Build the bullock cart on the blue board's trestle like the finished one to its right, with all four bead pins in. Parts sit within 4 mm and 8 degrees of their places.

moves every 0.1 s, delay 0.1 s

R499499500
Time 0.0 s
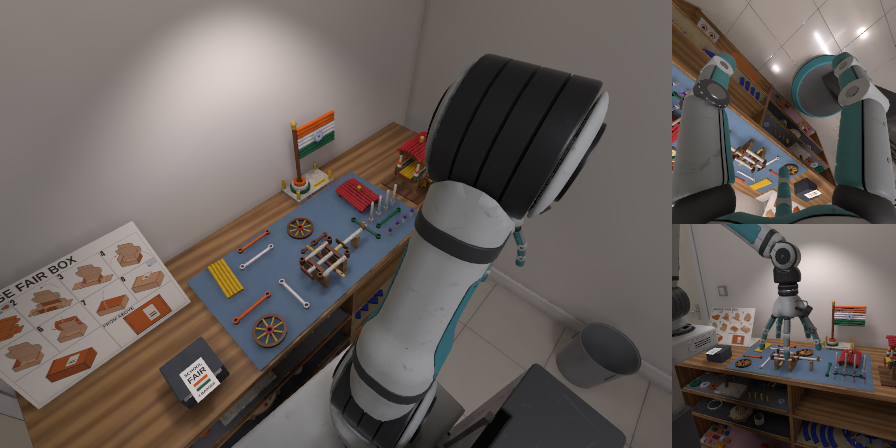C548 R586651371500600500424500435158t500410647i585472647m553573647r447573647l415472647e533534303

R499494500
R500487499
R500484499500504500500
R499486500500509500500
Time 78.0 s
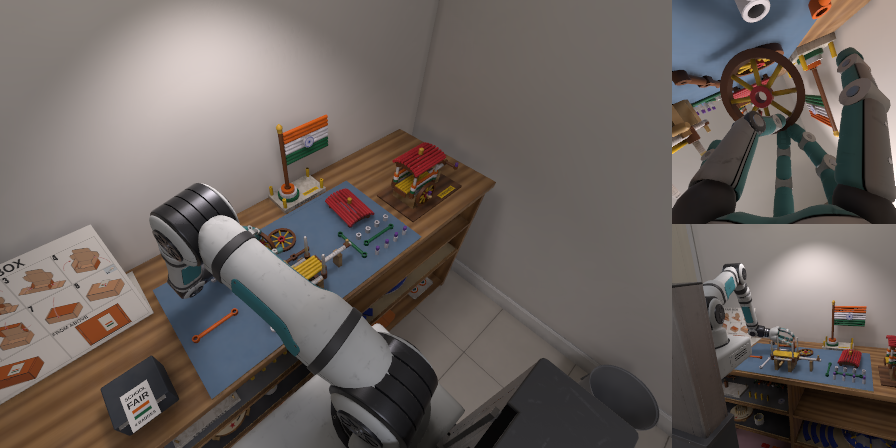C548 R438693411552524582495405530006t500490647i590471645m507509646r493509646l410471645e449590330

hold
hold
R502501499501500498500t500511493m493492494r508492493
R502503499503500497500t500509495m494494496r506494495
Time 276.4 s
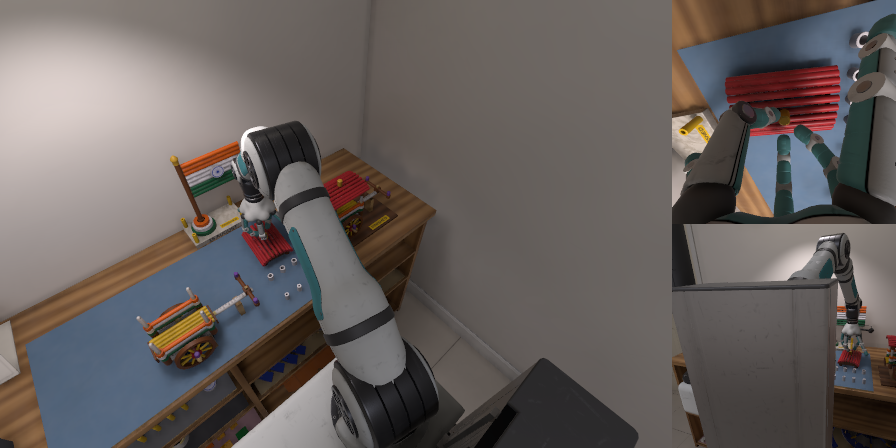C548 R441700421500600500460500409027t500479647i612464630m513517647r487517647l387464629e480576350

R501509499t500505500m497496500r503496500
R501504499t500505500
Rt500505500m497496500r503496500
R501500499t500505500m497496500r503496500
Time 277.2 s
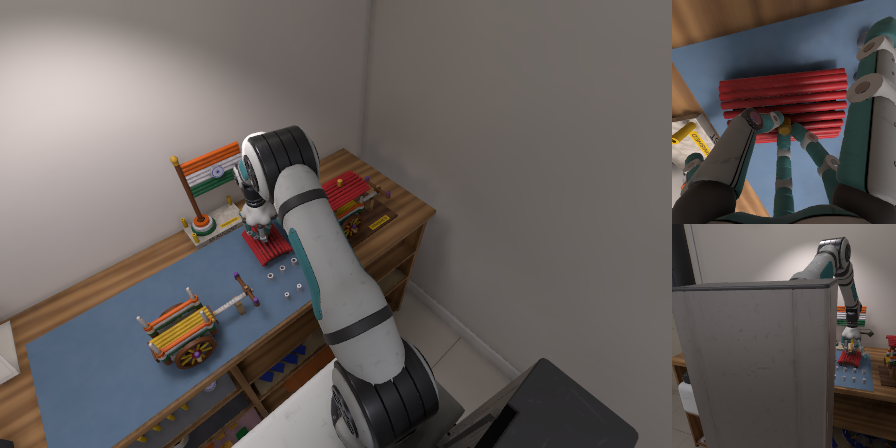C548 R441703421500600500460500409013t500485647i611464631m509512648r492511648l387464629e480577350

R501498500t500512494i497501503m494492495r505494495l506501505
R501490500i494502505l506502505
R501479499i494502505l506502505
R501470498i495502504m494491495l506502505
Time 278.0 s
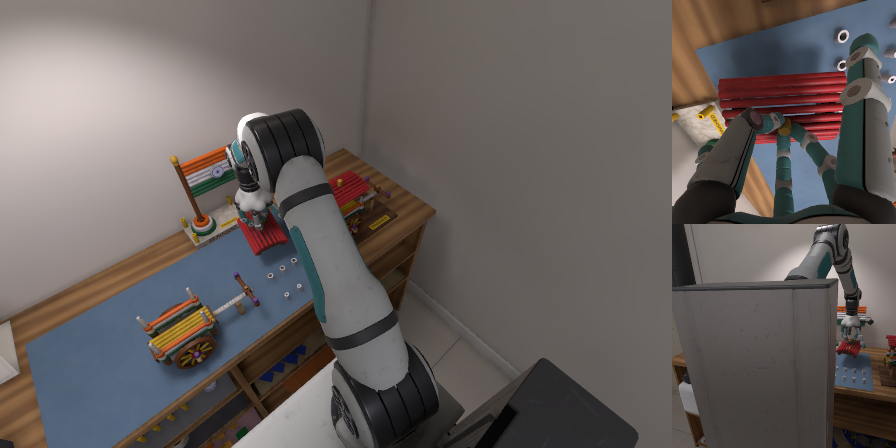C548 R439681417500600500454500411011t500487647i600468640m508512647r492510646l401468640e483564342

R484467463500518500500i497501502l505502503
R481475457500521500500l505502503
R480481454499523500500
R480484453499524500500t500513492l503501502
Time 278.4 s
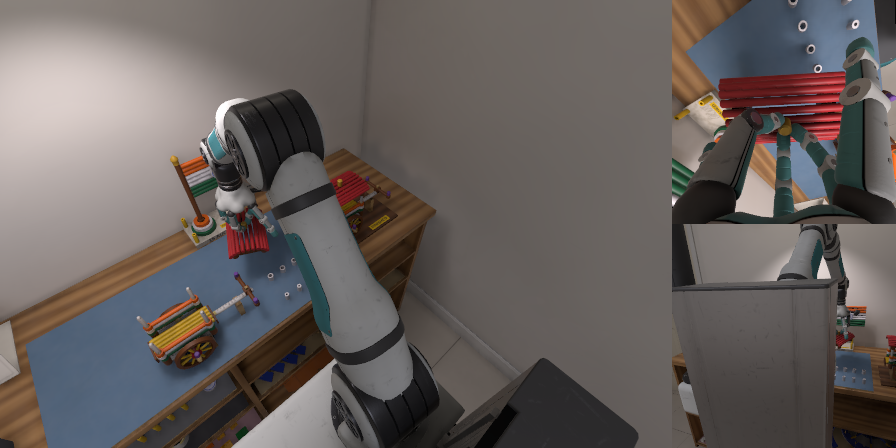C548 R431670399500600501429501430011t500487647i598468641m508512647r492510646l405470643e483553329

R479484454499524500500
R479484453499523501500
R480485453500524501500
R480485453500524500500
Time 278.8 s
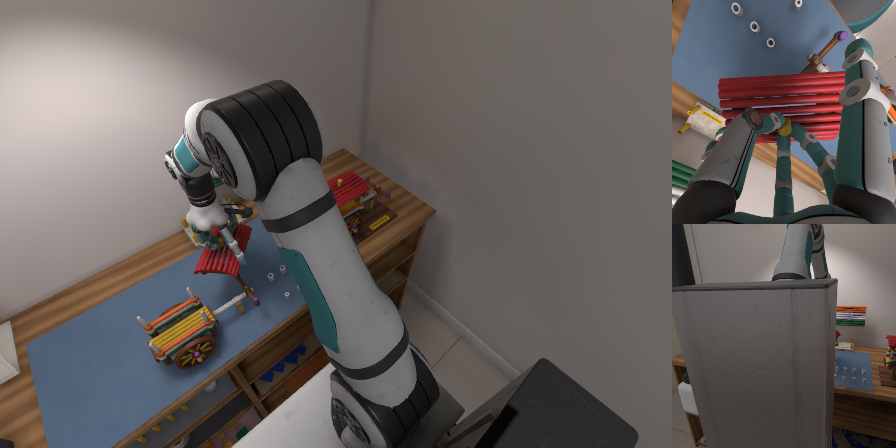C548 R423664381500600501410500456011t500488646i597468642m508512647r492510646l407470644e483547320

R480484454499524500500m493488493r508492494l499499499
R480484454499524500500
R480485453499524500500
R480485454499523501500m492488492l501500500
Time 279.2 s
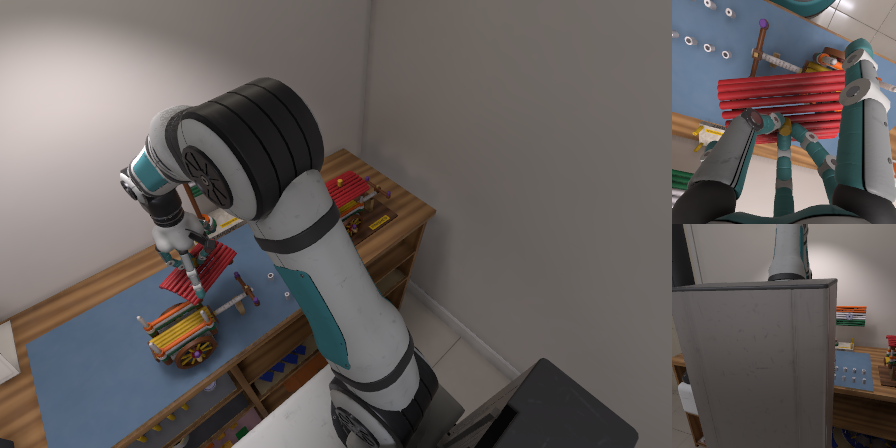C548 R414658360500600501400501491011t500488646i597468642m509512647r492511646l407469643e483542309

R481485456499523501500
R484487462499520500500r507491494l502501501
R487492469500516500500l503501501
R491502478500512501500
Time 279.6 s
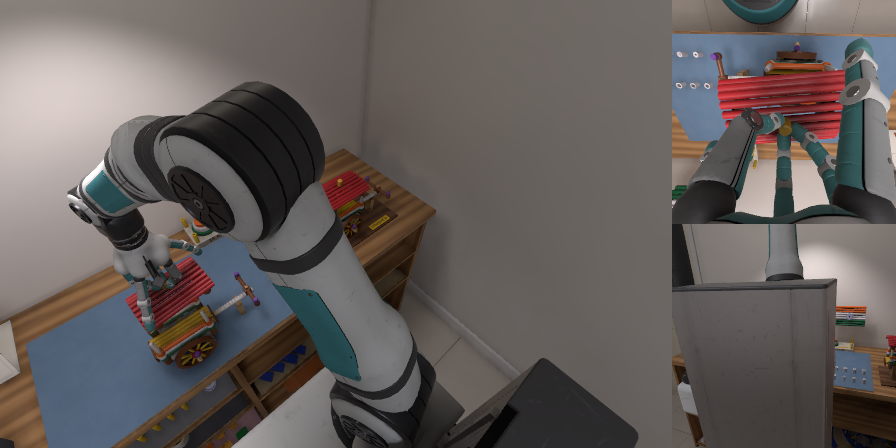C548 R405652340500600501403500526011t500488646i597468642m509512647r492510646l409470644e484539300

R495511486499507501500
R499515494499503500500
R501515498
R501509499
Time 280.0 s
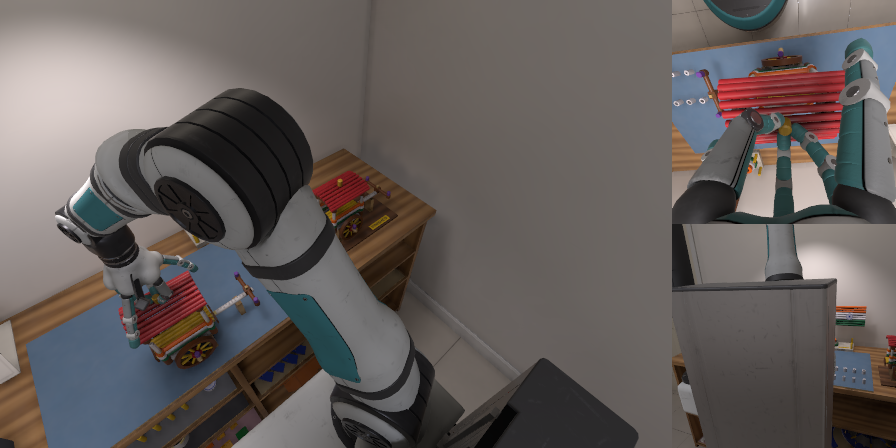C548 R403658337500600500405500533011t500488646i597468642m509512647r492510646l411471645e481540300

hold
hold
hold
hold
hold
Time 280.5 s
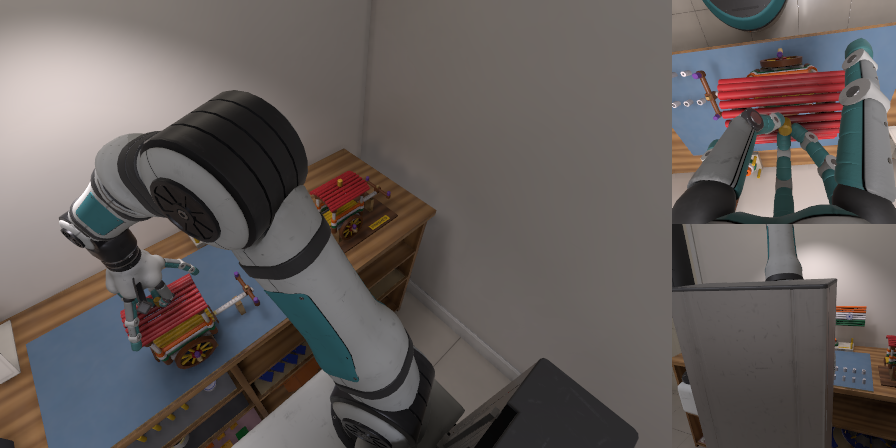C548 R403659336500600500405500533011t500488646i597468642m509512647r492510646l411471645e480540300

hold
R502499501
hold
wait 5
R502498500499498502500
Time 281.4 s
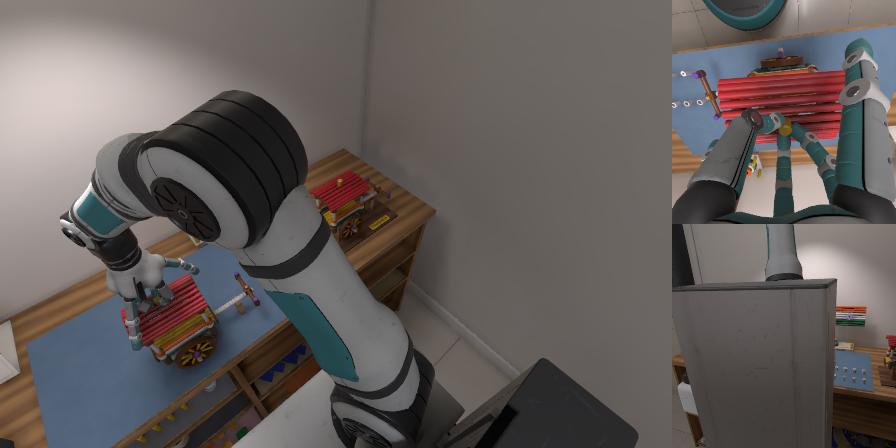C548 R403659337500600500405500533011t500488646i597468642m509512647r492510646l411471645e480540300

R503499501498497503500
R503500501498498502500
R502502500
R502504500
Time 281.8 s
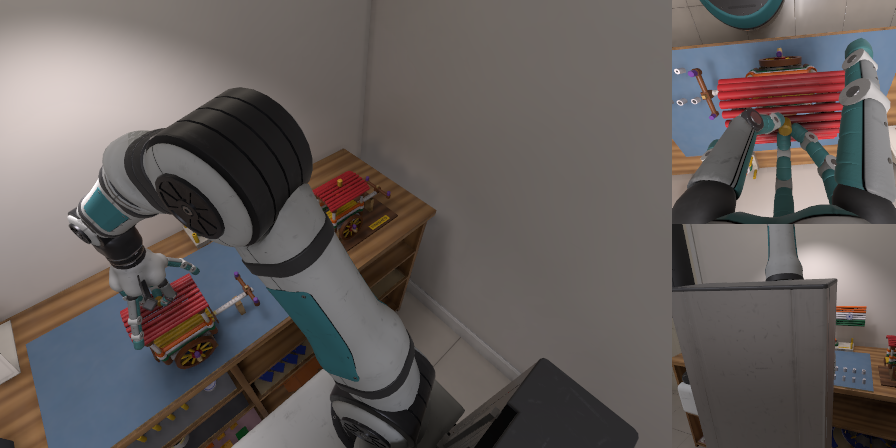C548 R403659337497600497405498530011t500488646i597468642m509512647r492510646l411471645e481540301

R502504500t500512494m492487492r508492494
R502504500
R501503500
R501501500
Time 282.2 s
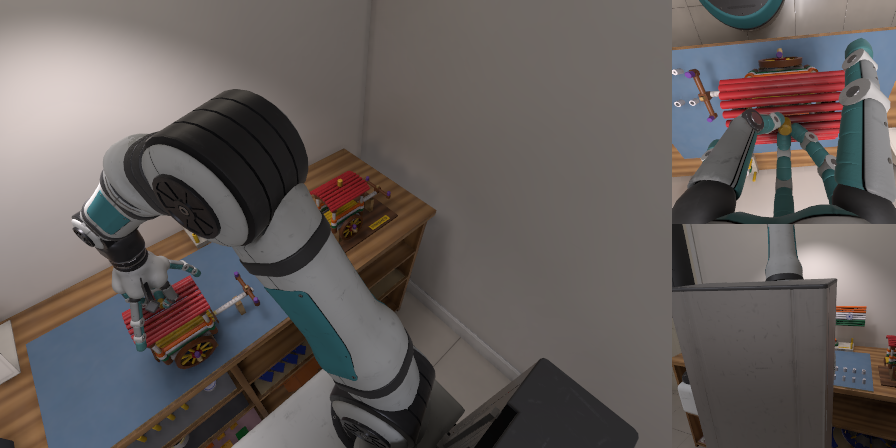C548 R403662337498600497405498530011t500487647i597468642m509511647r492510646l411471645e480541301

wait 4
R502500500
R502501500t500510495m494490494r506494496
R502502500t500503498m498497498r502498499
R501501500t500499500m500501500r500501500
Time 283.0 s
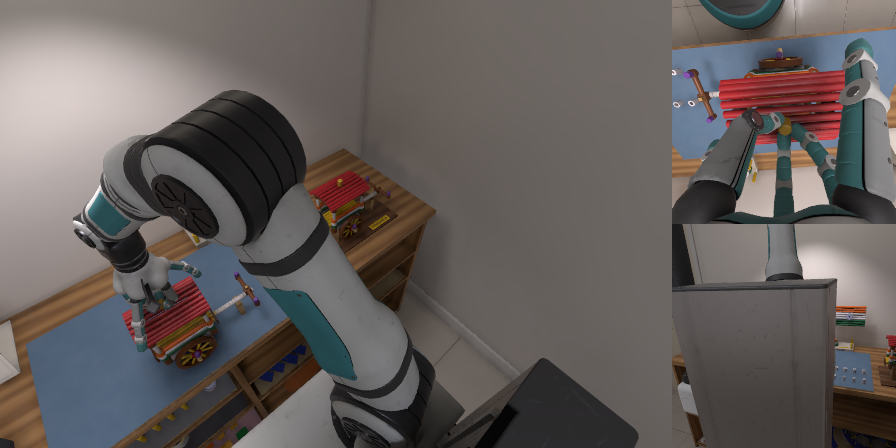C548 R403662337497600498405498530011t500487647i597468642m509512647r492510647l411471645e480541301

R501500500
R502500500m500500499r500501500
Rt500499499m500500499r499501499
Rt500497499m502502499r498502499
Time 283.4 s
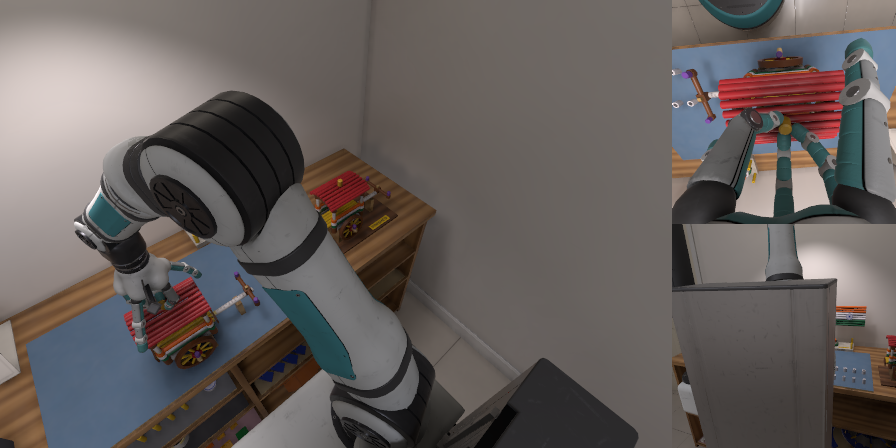C548 R403663337498600498405498530014t500485648i597468642m510513648r492512647l411471645e479541302

Rt500493499i505498496m504505499r496505499l492498496
Rt500494500i509497494m503504500r497505500l487496492
Rt500497500i512496491l487496492
R501496500i510497492l488496492
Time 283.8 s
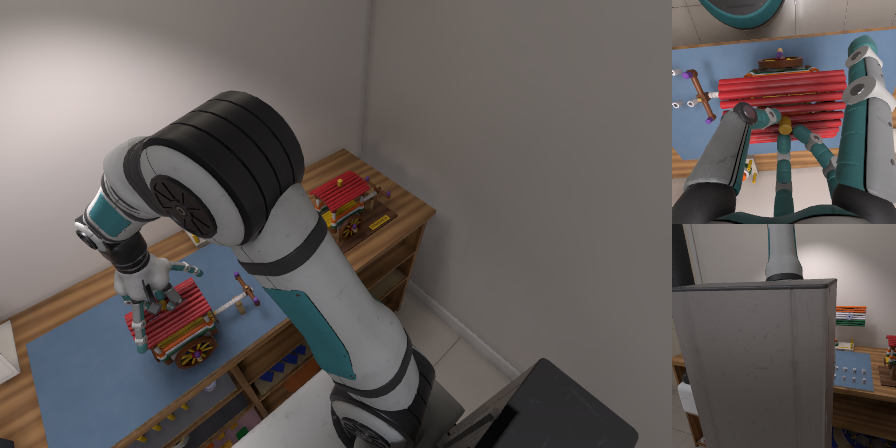C548 R404663337498600498405498530026t500479647i603466637m513517646r488516646l402468640e479541302

R501487499i507498494l491497494
R503478498t500498500m501501500r499501501l492498494
R508473493i502499498l495498495
R513473487t500498500m501502500r498502500
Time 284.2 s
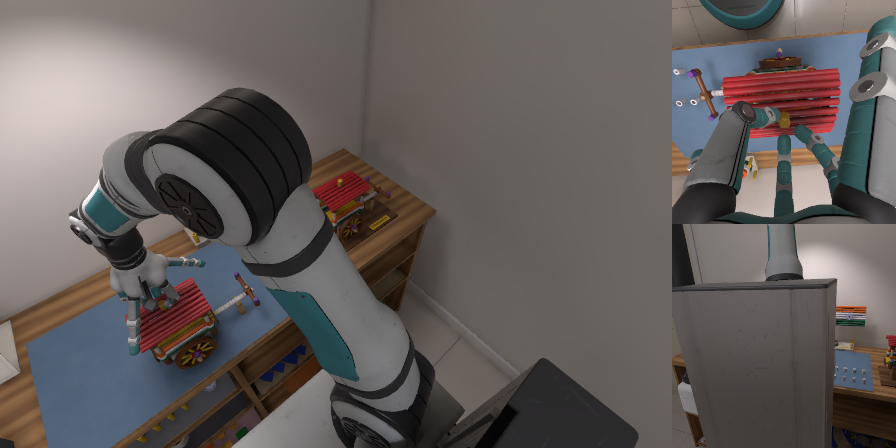C548 R404657336497600498405498530028t500478647i612464630m513518647r488518647l390465632e484538299

R516476482t500497500m502503500r498503500l498499498
R519479479t500498500i501500499m501502500r498502500
R520480478t500496500m503504500r497504500
R520479478t500498500m501502500r499502500
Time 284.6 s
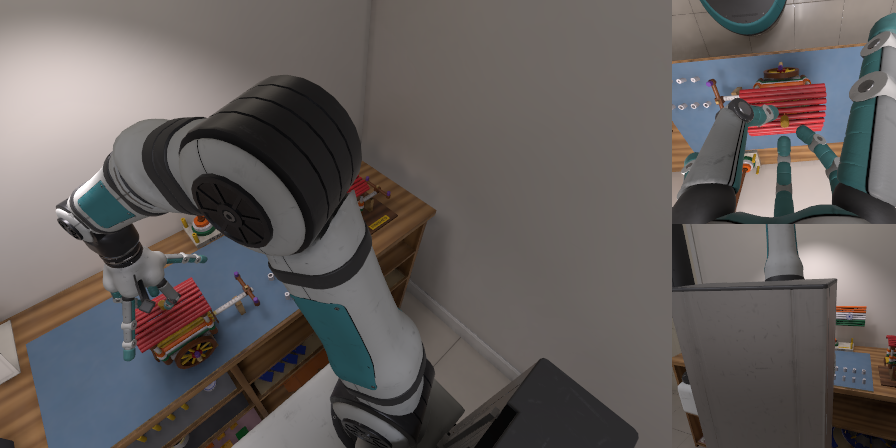C548 R411647328497600498405498530034t500475647i612464630m515520647r485520647l387463629e496534292

R520479478t500496500m503504500r497504500
R519483480t500498500i502499498m501502500r499502500
R515490484t500495500m503504500r497504500
R511498488t500496500
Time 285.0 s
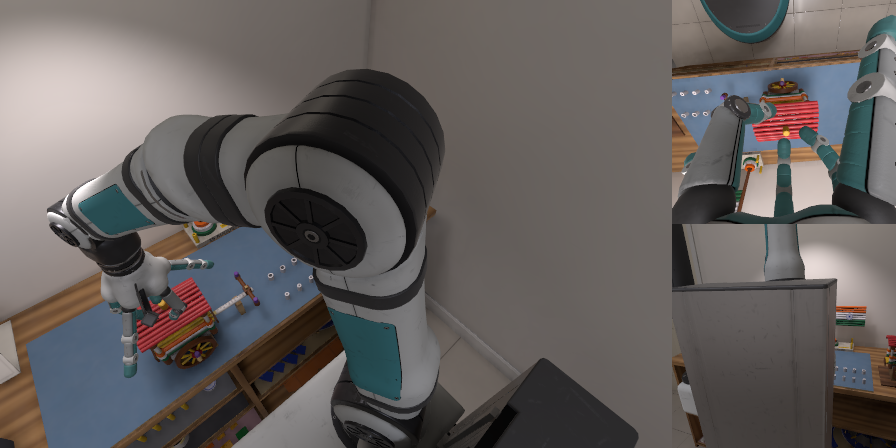C548 R419639319497600498405498530042t500471647i612464630m517524647r483523647l387463629e506531287

R507504493i500500499m502503500r498503500
R505506497
R502503499i501500499
Ri502499498
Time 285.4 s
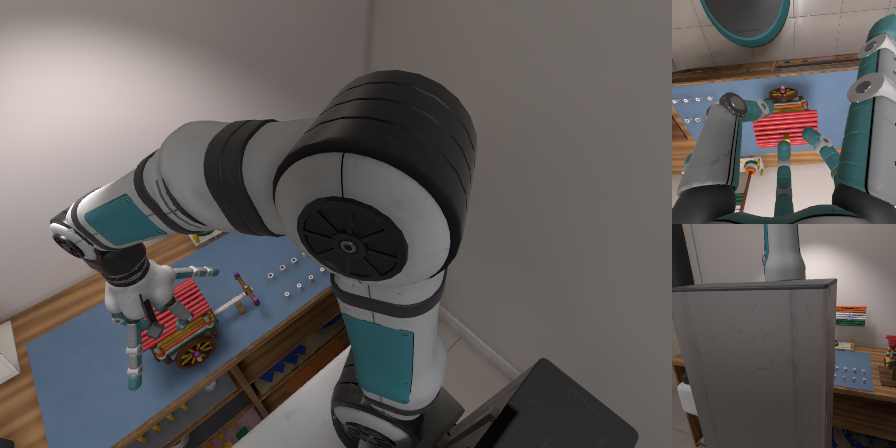C548 R421640317497600498405498530049t500467647i611464631m519526647r481526647l387463629e508531286

hold
Ri503499497
hold
hold
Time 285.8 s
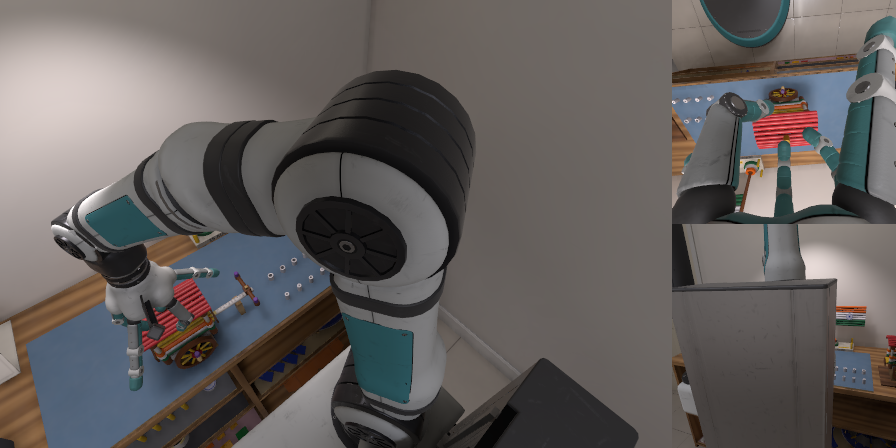C548 R421641316498600498405498530050t500467647i611464631m519527647r481527647l387463629e508531286

hold
hold
hold
hold
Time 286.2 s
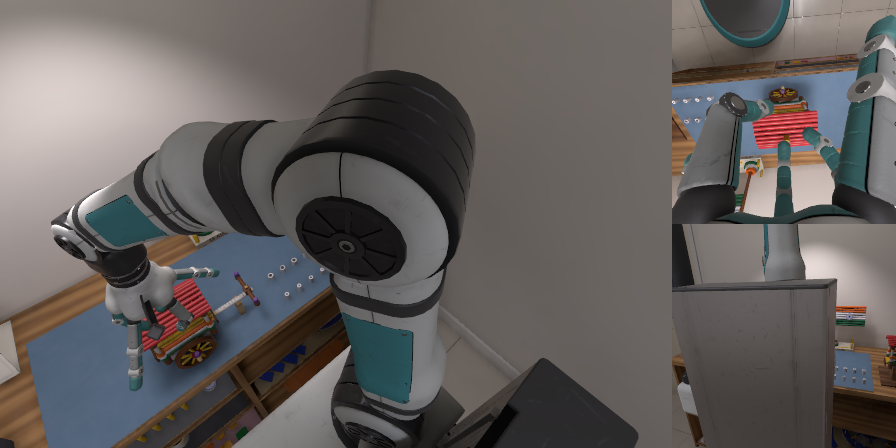C548 R421641316498600498405498530050t500467647i611464631m519527647r481527647l387463629e508531286

done
